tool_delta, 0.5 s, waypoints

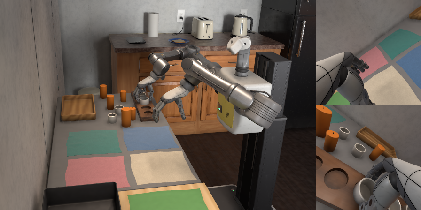R -64 801 2053, 0 100 0, -99 0 -12, 56, tips 13 14 134, 26 85 136, 7 87 135, -11 47 60. L 66 630 1415, 0 100 0, 98 0 22, 104, tips 9 10 133, 25 -112 135, 7 -113 135, -11 -113 131. Base. Camera 853, 1 38 93, 100 -3 0

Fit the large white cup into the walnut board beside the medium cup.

R500500500500500500505t500497500i500503500m500503500r500500500 L500500500 B500500500
